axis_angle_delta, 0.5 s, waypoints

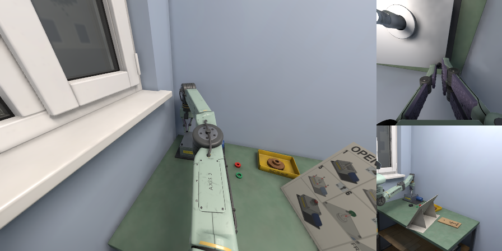R 892 238 104, 1 3 -100, -20 98 3, 9. Base. Camera 242 27 537, 82 26 -51, 30 -95 0

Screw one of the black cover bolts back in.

position: -0.2 -0.6 0.0; rotation: 0.02 0.04 -1.00 60.6; gripper: 0.7
base: 0.0 0.0 0.0
